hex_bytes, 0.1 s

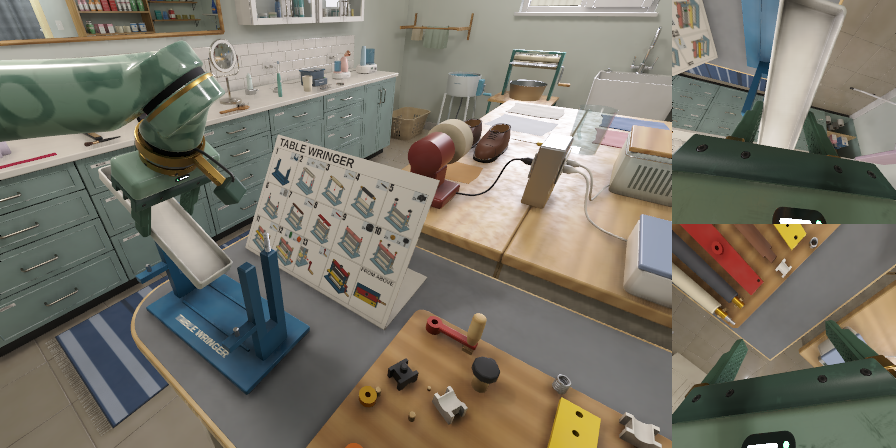R 516 232 241, 0 100 -1, -36 1 93, 110. L -243 246 396, -41 86 29, -58 -1 -82, 55. Base. Head 8 33. Camera 520, 0 55 84, 100 0 0

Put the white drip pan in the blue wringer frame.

80080080080080080000085C7648A1811806803970800800800800800
